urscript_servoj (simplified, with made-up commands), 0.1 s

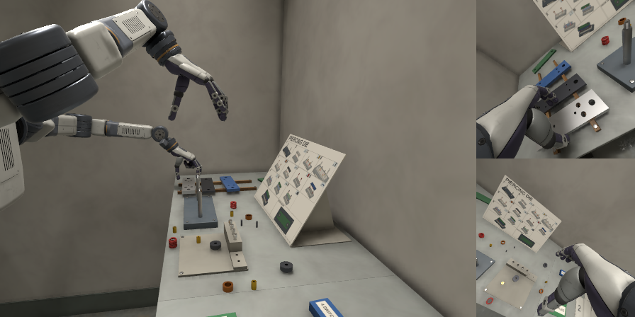R joints 108 18 -74 87 -108 98 -114, 579 -11 1157, 0 0 -100, 100 0 0, 96, tips 15 -12 123, 21 106 124, 4 106 125, -13 107 122, -28 104 102. L joints 38 82 -45 82 86 -43 -3, 548 572 844, 4 -1 -100, -100 1 -4, 69, tips 15 -5 125, 24 -89 125, 6 -89 125, -10 -40 66, -21 -39 59. Torso joints 622. Base. Camera 555 -724 1209, 16 96 -22, 99 -17 0
right: servoj([1.8922, 0.3056, -1.3001, 1.5242, -1.8903, 1.7170, -1.9890])
right: rq_move(0)
right: set_thumb([0.015, -0.012, 0.123])
right: set_index([0.021, 0.106, 0.124])
right: set_middle([0.004, 0.106, 0.125])
right: set_ring([-0.013, 0.107, 0.122])
right: set_little([-0.028, 0.104, 0.102])
left: servoj([0.6575, 1.4236, -0.7815, 1.4380, 1.5089, -0.7568, -0.0531])
left: rq_move(71)
left: set_thumb([0.015, -0.005, 0.125])
left: set_index([0.024, -0.089, 0.125])
left: set_middle([0.006, -0.089, 0.125])
left: set_ring([-0.010, -0.040, 0.066])
left: set_little([-0.021, -0.039, 0.059])
set_torso([0.622])
set_base([0.000, 0.000, 0.0000])

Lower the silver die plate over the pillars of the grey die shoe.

left: servoj([0.6442, 1.4151, -0.7876, 1.4286, 1.5020, -0.7334, -0.0555])
left: set_ring([-0.010, -0.040, 0.067])
left: set_little([-0.022, -0.039, 0.059])
